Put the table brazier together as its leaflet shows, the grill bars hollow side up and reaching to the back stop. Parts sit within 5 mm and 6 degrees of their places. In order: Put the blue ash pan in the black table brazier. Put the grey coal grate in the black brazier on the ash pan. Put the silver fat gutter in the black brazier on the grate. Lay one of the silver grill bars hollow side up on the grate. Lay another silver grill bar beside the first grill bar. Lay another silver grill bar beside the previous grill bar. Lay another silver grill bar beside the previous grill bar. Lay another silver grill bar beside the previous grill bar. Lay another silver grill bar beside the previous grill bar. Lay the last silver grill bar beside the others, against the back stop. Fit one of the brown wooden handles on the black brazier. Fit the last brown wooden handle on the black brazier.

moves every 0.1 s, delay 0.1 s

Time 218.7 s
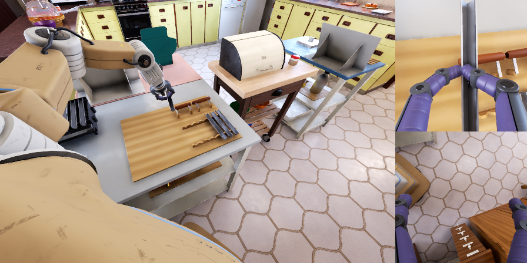C549 R611545224514590541597480512126t500426646i500574647e594498141 L458617411503585553593478530000t500507644i500495645e419536339 E534549

L450491525502503500500
L455492523501503501500
L462493520501503501500
L471494515501502500500
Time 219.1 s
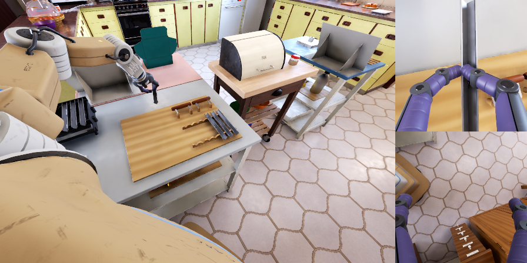C549 R611545224514590541597480512126t500426646i500574647e594498141 L439614422506584554594477526000t500507644i500495645e413536337 E534549

L479496510501501500500
L490497504
hold
L501497498501500500500
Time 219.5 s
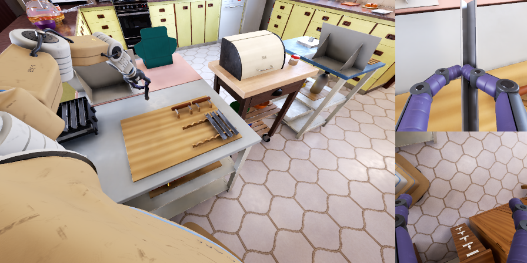C549 R611545224514590541597480512126t500426646i500574647e594498141 L429613427507584554595477523000t500507644i500495645e414537337 E534549

hold
hold
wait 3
L502498498
hold
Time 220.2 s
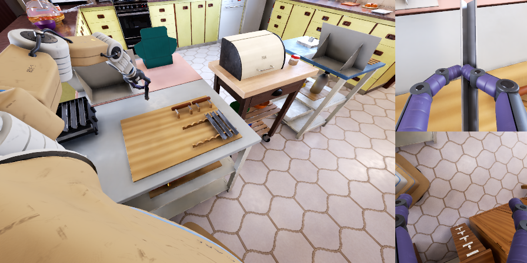C549 R611545224514590541597480512126t500426646i500574647e594498141 L430613427507584555595477523000t500507644i500495645e414537337 E534549

hold
L501497498
hold
hold
B494504505
